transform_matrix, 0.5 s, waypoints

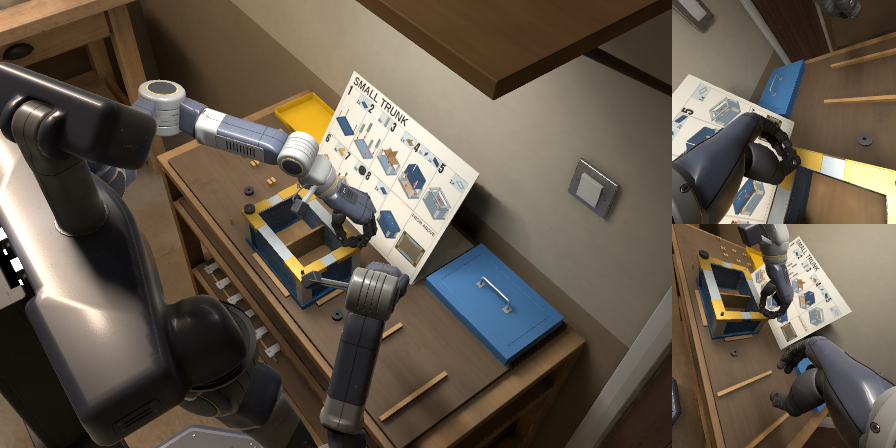R 412 -148 218, 0 0 -100, 77 63 0, 34, tips 15 22 124, 23 71 126, 7 72 125, -10 40 66, -21 39 59. L 519 52 137, 0 -1 -100, -66 75 -1, 12, tips 27 -35 123, 23 -65 125, 6 -59 124, -10 -42 56, -22 -42 51. Base. Camera -33 -646 1222, 38 53 -76, 81 -59 0
right matrix: -0.635 0.773 0.002 0.412 0.773 0.635 0.003 -0.148 0.001 0.003 -1.000 0.218; gripper: 0.034; thumb: 0.015 0.022 0.124; index: 0.023 0.071 0.126; middle: 0.007 0.072 0.125; ring: -0.010 0.040 0.066; little: -0.021 0.039 0.059
left matrix: -0.755 -0.656 -0.002 0.519 -0.656 0.755 -0.009 0.052 0.007 -0.005 -1.000 0.137; gripper: 0.012; thumb: 0.027 -0.035 0.123; index: 0.023 -0.065 0.125; middle: 0.006 -0.059 0.124; ring: -0.010 -0.042 0.056; little: -0.022 -0.042 0.051
base: 0.000 0.000 0.000

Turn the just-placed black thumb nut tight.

right matrix: -0.635 0.773 0.002 0.412 0.773 0.635 0.002 -0.148 0.000 0.003 -1.000 0.218; thumb: 0.015 0.022 0.125; ring: -0.010 0.040 0.065; little: -0.022 0.039 0.059
left matrix: -0.761 -0.648 -0.003 0.520 -0.648 0.761 -0.001 0.054 0.002 0.001 -1.000 0.138; gripper: 0.016; thumb: 0.026 -0.032 0.123; index: 0.023 -0.068 0.125; middle: 0.006 -0.062 0.124; ring: -0.011 -0.042 0.056; little: -0.021 -0.041 0.052
